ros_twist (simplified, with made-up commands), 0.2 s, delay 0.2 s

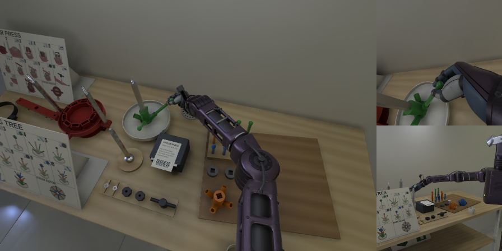R 720 -317 135, 54 68 -50, 62 -72 -30, 4, tips 13 28 104, 19 44 104, 5 46 105, -9 36 47, -18 35 43. Base. Camera 198 -163 747, 52 -22 -83, -46 -89 -5

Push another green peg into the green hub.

twist: {linear: {x: 0.000, y: 0.000, z: 0.000}, angular: {x: 0.00, y: 0.00, z: 0.00}}
gripper: {position: 0.000}
thumb: {thumb_x: 0.000, thumb_y: 0.000, thumb_z: 0.000}
index: {index_x: 0.000, index_y: 0.000, index_z: 0.000}
middle: {middle_x: -0.004, middle_y: -0.007, middle_z: -0.004}
ring: {ring_x: 0.000, ring_y: 0.000, ring_z: 0.000}
little: {little_x: 0.000, little_y: 0.000, little_z: 0.000}
cmd_vel: {linear: {x: 0.000, y: 0.000}, angular: {z: 0.00}}
